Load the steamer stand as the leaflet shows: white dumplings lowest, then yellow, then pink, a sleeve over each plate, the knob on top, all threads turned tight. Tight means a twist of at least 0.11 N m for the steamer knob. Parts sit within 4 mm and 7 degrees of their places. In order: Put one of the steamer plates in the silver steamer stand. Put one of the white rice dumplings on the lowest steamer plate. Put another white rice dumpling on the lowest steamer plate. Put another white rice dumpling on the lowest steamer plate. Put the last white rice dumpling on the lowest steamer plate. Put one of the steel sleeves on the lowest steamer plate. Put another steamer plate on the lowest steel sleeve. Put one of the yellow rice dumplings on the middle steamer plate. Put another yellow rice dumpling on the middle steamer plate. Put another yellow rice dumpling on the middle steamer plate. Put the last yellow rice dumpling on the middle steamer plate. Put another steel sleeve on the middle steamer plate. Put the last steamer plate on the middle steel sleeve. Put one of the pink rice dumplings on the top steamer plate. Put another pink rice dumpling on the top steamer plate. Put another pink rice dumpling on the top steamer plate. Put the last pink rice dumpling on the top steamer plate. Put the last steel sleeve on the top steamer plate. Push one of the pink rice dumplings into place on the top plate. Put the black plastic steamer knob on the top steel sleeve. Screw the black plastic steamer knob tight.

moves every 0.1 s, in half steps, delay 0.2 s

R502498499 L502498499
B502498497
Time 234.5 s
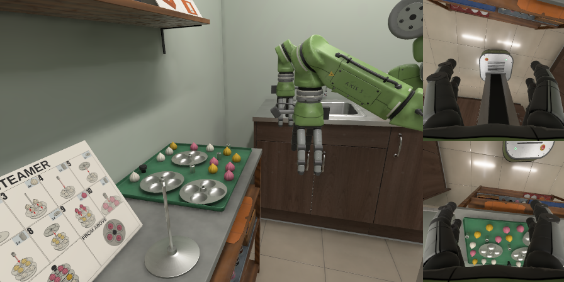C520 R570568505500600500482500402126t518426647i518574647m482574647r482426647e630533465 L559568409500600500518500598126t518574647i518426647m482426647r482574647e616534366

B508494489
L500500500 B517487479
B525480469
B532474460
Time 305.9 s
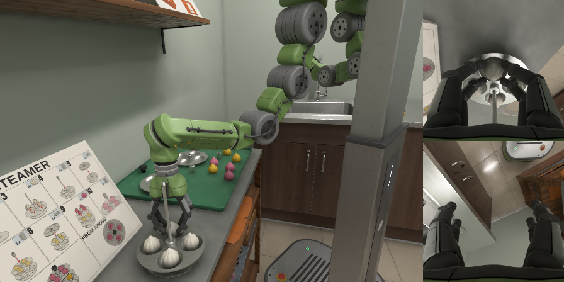C520 R609568616500600500428500431126t518426647i518574647m482574647r482426647e634533549 L469607395500599490600500501027t518521647i518478646m482479647r482521646e534556442

L503442504
L505444513498500498500
L504460542494502499500
L505474575490504500500
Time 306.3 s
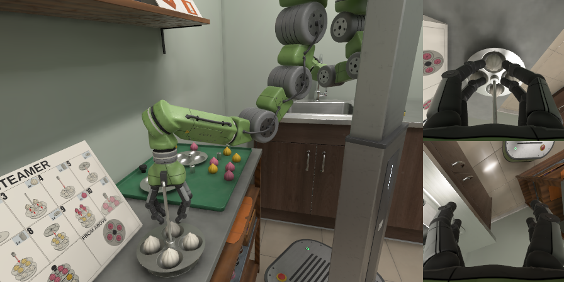C520 R609568616500600500428500431126t518426647i518574647m482574647r482426647e634533549 L469596396500599489600500501028t518522647i518478646m482478647r482522646e533553442

L508488600485506499500
L509496616482506500500
L508502623482508500500
L508504621482508500500
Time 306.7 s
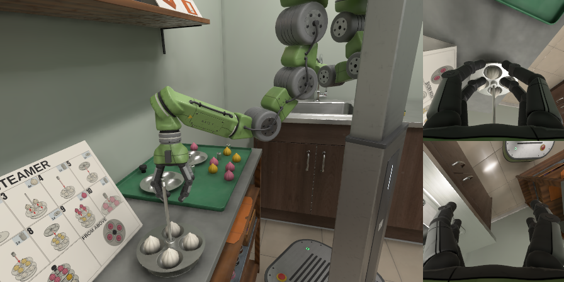C520 R609568616500600500428500431126t518426647i518574647m482574647r482426647e634533549 L470593416499597478600500497028t518522647i518478646m482478647r482522646e540557454

L508506619484508501500
L508508619484508501500
L508508621484506501500
L508506621482506502500
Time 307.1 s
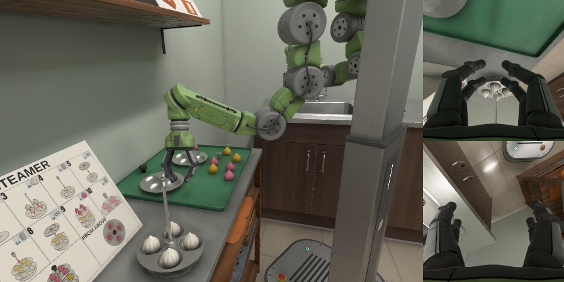C520 R609568616500600500428500431126t518426647i518574647m482574647r482426647e634533549 L472594443496593464600500490028t518522647i518478646m482478647r482522646e547560464

L508508621482508502500
L508508621484508501500
L508510621484508503500
L507510617484508503500
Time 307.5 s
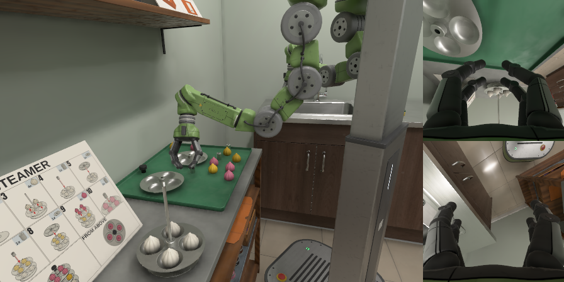C520 R609568616500600500428500431126t518426647i518574647m482574647r482426647e634533549 L473596473492586450599500484028t518522647i518478646m482478647r482522646e547560472

L508514602486506503500
L507518584490504502500
L504520552494504501500e489490529
L502520520
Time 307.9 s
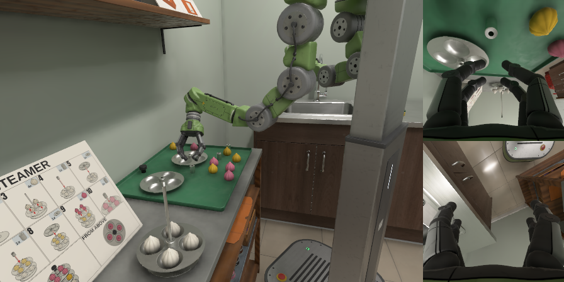C520 R609568616500600500428500431126t518426647i518574647m482574647r482426647e634533549 L474599494488580441598500480028t518522647i518478646m482478647r482522646e543557483

L500512502
L502502498
hold
hold
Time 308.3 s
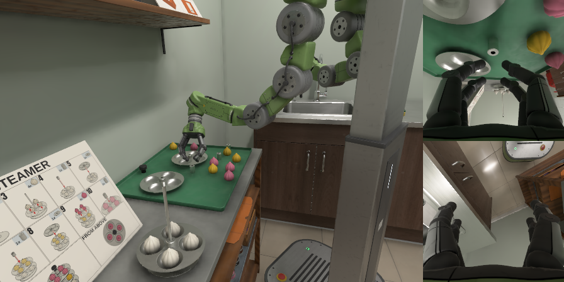C520 R609568616500600500428500431126t518426647i518574647m482574647r482426647e634533549 L474602495488580441598500480028t518522647i518478646m482478647r482522646e542557484

hold
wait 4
L499500496
hold
hold
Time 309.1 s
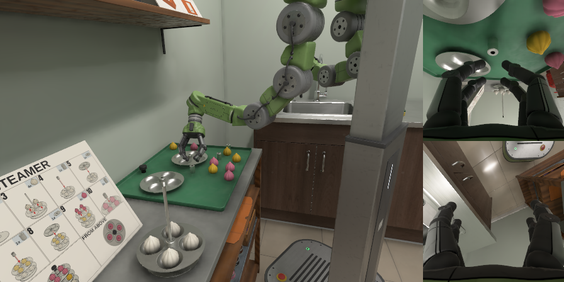C520 R609568616500600500428500431126t518426647i518574647m482574647r482426647e634533549 L474602495488580441598500479028t518522647i518478646m482478647r482522646e542557484

hold
L500520498t500502500i500498500m500498500r500502500
L500540498
L502540500
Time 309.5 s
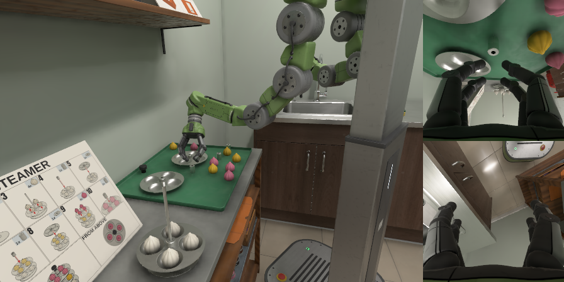C520 R609568616500600500428500431126t518426647i518574647m482574647r482426647e634533549 L474604495488580441598500480028t518522647i518478646m482478647r482522646e542558484

L502530500
L502518500
hold
hold
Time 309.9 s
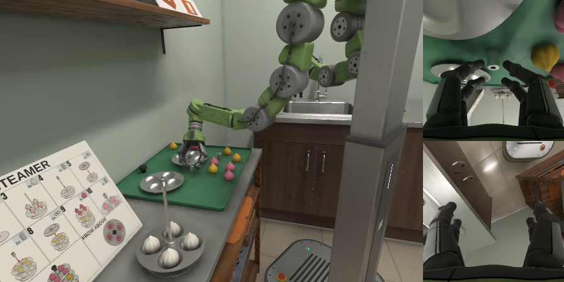C520 R609568616500600500428500431126t518426647i518574647m482574647r482426647e634533549 L474611495488580441598500480031t518523647i518476646m482476647r482524646e542559484

hold
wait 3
Lt500495500i500505500m500505500r500495500
Li500510500r500490500
Lt500495500i500506500m500505500
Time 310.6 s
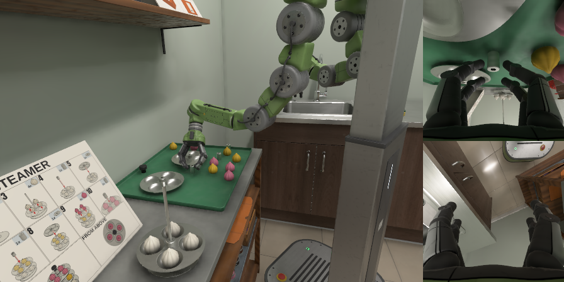C520 R609568616500600500428500431126t518426647i518574647m482574647r482426647e634533549 L474611495488580441598500479030t518523647i518477646m482477647r482523646e542559484

Lt500495500i500505500m500505500r500495500
Lt500499500i500501500m500505500r500497500
Lt500497499i500505499m500504499r500497499
Lt500491496i500515494m500512495r500487495
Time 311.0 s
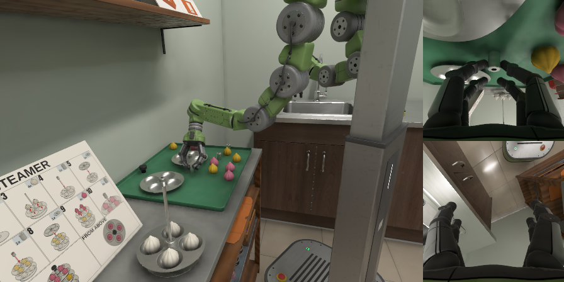C520 R609568616500600500428500431126t518426647i518574647m482574647r482426647e634533549 L474611495488580441598500479020t518518647i518482647m482483647r482515646e542559484

Lt500484493i500523489m500519490r500480490
L500486498t500483492i500525488m500520490r500479489
L500464498t500482493r500485493
L502446498m500514494
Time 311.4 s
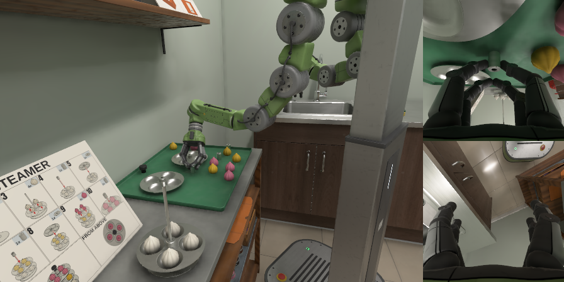C520 R609568616500600500428500431126t518426647i518574647m482574647r482426647e634533549 L474610495488580441598500479016t518517646i518485646m482493642r482504642e542559484

L503436493
L501436473
L499440443498502500500
L498446417498504500500
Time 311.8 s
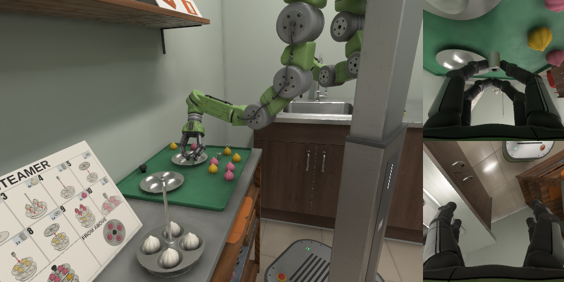C520 R609568616500600500428500431126t518426647i518574647m482574647r482426647e634533549 L474597492487580442598500479016t518517647i518485646m482493643r482504643e543556483

L496450401500504500500
L497452393500504500500
L496454389498504498500
L496454389498504498500
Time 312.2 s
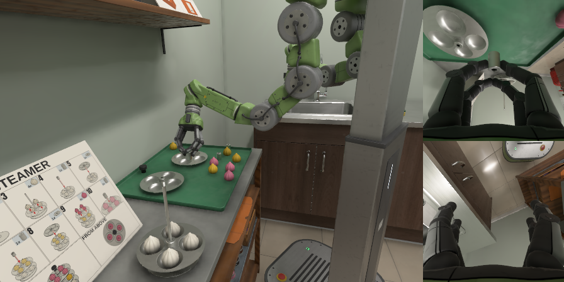C520 R609568616500600500428500431126t518426647i518574647m482574647r482426647e634533549 L473585472485581443597501476016t518517647i518485646m482493643r482504643e548556474

L496456389498506500500
L496456389
L498456388498504500500
L498456386498506500500
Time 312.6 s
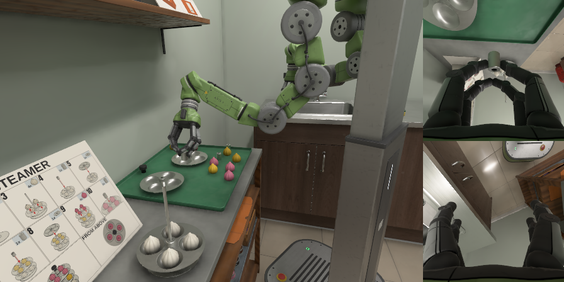C520 R609568616500600500428500431126t518426647i518574647m482574647r482426647e634533549 L472574445483580443596500472016t518516647i518485646m482493643r482504643e551557468

L496456387498506500500
L496456387498504500500
L496456387498504500500
L496458389498506500500
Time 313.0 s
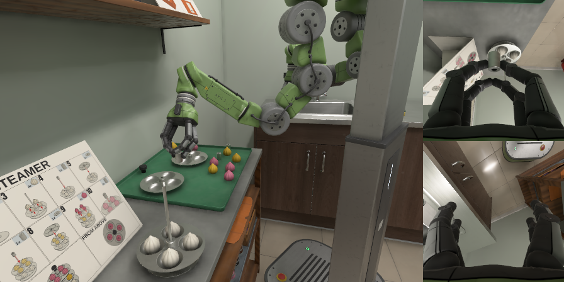C520 R609568616500600500428500431126t518426647i518574647m482574647r482426647e634533549 L471566423481580443595500468016t518516647i518485646m482493643r482504643e549556462

L498458386
L498460386498504502500
L496462387500506502500
L496472399500506500500
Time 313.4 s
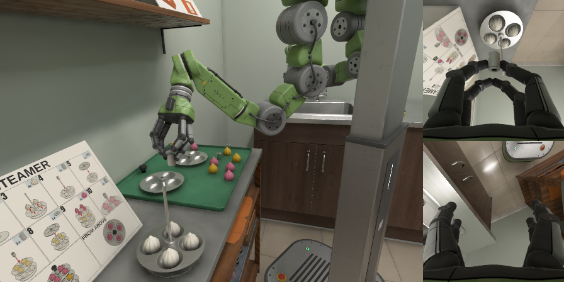C520 R609568616500600500428500431126t518426647i518574647m482574647r482426647e634533549 L470556395479580444593500465016t518516647i518485646m482493643r482504643e542553454

L498488421
L500504447
L499516476498502502500
L501514494
